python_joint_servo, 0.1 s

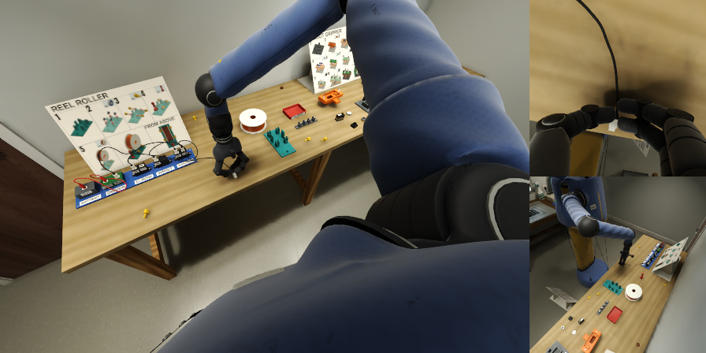R joints 104 35 -125 119 -63 1 -108, 617 -175 882, -7 -1 -100, 14 -99 0, 1, tips 0 -14 158, 15 8 159, -15 11 160. Torso joints 751. Base. Camera 120 -42 1556, 50 -29 -82, -50 -87 0
arm.servo_j([1.810, 0.606, -2.176, 2.070, -1.093, 0.023, -1.888])
arm.gripper.move(0.001)
arm.move_thumb(0.000, -0.014, 0.158)
arm.move_index(0.015, 0.008, 0.159)
arm.move_middle(-0.015, 0.011, 0.160)
torso.move(0.751)
base.move(0.000, 0.000, 0.000)

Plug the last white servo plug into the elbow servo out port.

arm.servo_j([1.818, 0.603, -2.173, 2.079, -1.096, 0.019, -1.902])
arm.gripper.move(0.000)
arm.move_thumb(0.000, -0.011, 0.157)
arm.move_middle(-0.015, 0.007, 0.159)
